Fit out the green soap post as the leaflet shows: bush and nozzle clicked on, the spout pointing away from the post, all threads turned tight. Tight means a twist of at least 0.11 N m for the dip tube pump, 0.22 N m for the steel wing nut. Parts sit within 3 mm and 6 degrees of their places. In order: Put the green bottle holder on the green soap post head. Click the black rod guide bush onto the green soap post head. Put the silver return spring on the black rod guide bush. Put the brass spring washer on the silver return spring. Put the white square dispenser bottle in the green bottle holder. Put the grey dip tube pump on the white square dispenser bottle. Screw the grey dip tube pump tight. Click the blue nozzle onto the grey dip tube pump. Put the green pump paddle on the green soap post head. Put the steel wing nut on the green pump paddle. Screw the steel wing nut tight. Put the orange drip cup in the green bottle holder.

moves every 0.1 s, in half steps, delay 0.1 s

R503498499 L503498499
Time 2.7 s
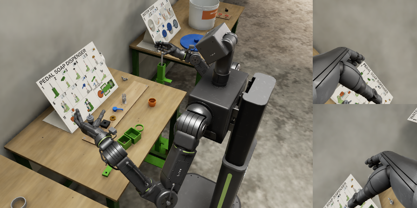C542 R509710596411483457459489590081t513490603i518589604m503590605r489590602l476588586e606769563 L439694452493484598600506508081t513510603i518411604m503411605r489410602l476412586e511763404

hold
Ri501500500r500491501l500498501
Rm501500500r500464495l502480506
Ri502500500m502500500r502446473l505455497
Rr502456456l506448473
Rl504466460
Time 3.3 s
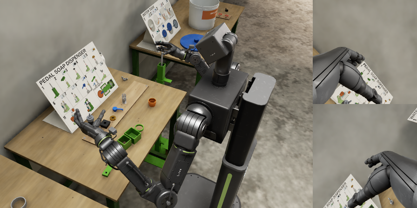C542 R510710596411483457459489590081t513490603i519589604m504590605r489554597l478566591e606769563 L439694452493484598600506508081t513510603i518411604m503411605r489410602l476412586e511763404

hold
Rl500500487
Rr500500498l501500498
R501500498r500500498l500500498
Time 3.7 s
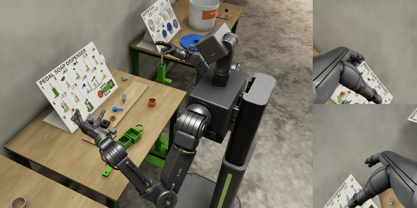C542 R510710596411483457459489590081t513489603i520589604m505590605r491533559l482532552e606769563 L439694452493484598600506508081t513510603i518411604m503411605r489410602l476412586e511763404

R493498492503496499500
R482492483507490499500r500500498l500501498e487496516
R466488470514484499500e476492528
R452482455522476498500e462488539
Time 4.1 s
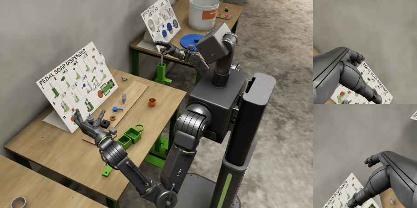C542 R508710595412484454456488589081t513489603i520589604m505590605r491533557l482533550e606769564 L439694452493484598600506508081t513510603i518411604m503411605r489410602l476412586e511763404

R439478436529470498500r500501499e454482550
R432474421538464498500e445474561
R428472407548458497500e438464571
R428476396557452497500e432450581
